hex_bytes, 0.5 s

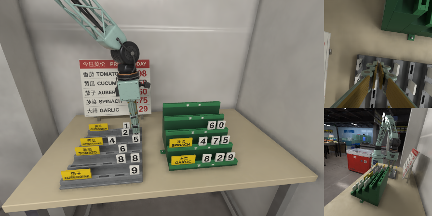R -118 401 649, 7 100 1, 12 0 -99, 5. Base. Camera 456, 1 41 91, 100 -1 0

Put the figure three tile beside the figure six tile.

85A8294F6800800800FFF800800800
